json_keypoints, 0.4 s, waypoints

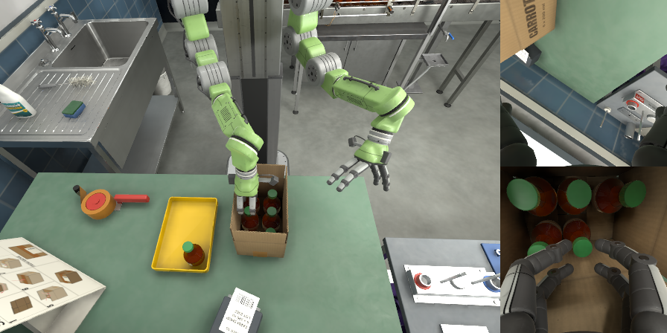R 633 6 161, 18 -1 -98, 98 -4 18, 28, tips 19 -22 146, 18 22 147, -18 22 147, -18 -22 147. L 612 334 229, 57 -24 -79, -28 84 -46, 126, tips 19 100 127, 18 -102 129, -18 -100 130, -18 102 129. Base. Camera 1001 63 897, -57 -6 -82, -4 100 -5
{"right": {"points": [611.8, 7.1, 279.2, 609.6, 7.1, 156.9, 656.5, 5.3, 165.4], "thumb": [18.5, -21.8, 146.5], "index": [18.4, 22.0, 146.5], "middle": [-18.4, 22.5, 146.6], "ring": [-18.4, -22.3, 146.6]}, "left": {"points": [543.3, 362.9, 323.3, 591.4, 395.2, 195.3, 631.8, 272.1, 262.9], "thumb": [18.5, 100.1, 127.3], "index": [18.4, -102.4, 128.6], "middle": [-18.4, -100.0, 130.1], "ring": [-18.4, 102.2, 128.8]}, "base": [0.0, 0.0, 0.000]}

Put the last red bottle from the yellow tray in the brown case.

{"right": {"points": [611.9, -1.5, 383.0, 615.5, -1.5, 260.7, 662.2, -3.3, 271.5], "thumb": [18.4, -22.6, 146.2], "index": [18.4, 22.4, 146.7], "middle": [-18.4, 22.7, 146.7], "ring": [-18.4, -23.1, 146.2]}, "left": {"points": [543.2, 362.9, 323.3, 591.3, 395.3, 195.3, 631.8, 272.2, 262.8], "thumb": [18.5, 100.8, 126.5], "index": [18.4, -102.4, 128.7], "middle": [-18.4, -101.7, 128.8]}, "base": [-0.1, 0.0, 0.000]}
